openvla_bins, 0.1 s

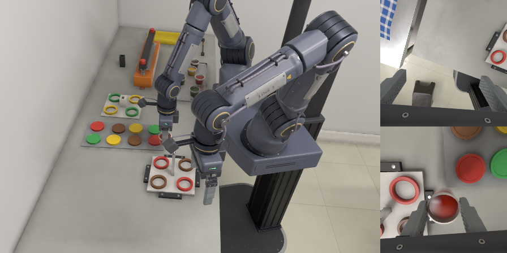R -94 36 1302, -8 76 64, -3 -65 76, 46. L 28 136 866, -8 76 65, -24 -65 72, 110. Base. Camera 962, 8 -76 -65

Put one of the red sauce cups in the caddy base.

127 138 115 128 128 128 103 128 128 128 128 128 128 255 128 128 128
